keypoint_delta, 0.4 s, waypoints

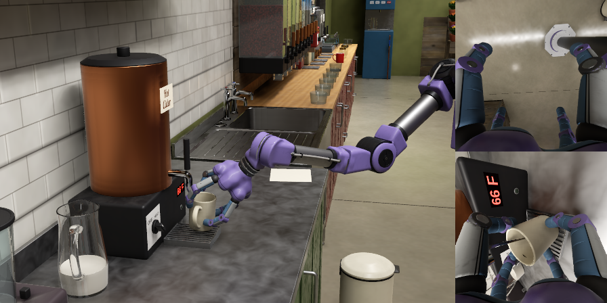R -81 611 1573, -69 70 19, 30 51 -80, 83, tips 0 -52 177, 52 1 178, -1 51 178, -51 1 178. L 742 262 1175, 0 100 0, -45 0 89, 195, tips 0 110 179, 110 0 179, 0 -110 179, -110 0 179. Camera 1603, 0 27 96, 100 2 0

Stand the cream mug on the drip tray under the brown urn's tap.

R474505485504507487496491511t500510497i479505494m502479493r520498494 L500500500500500500500500500
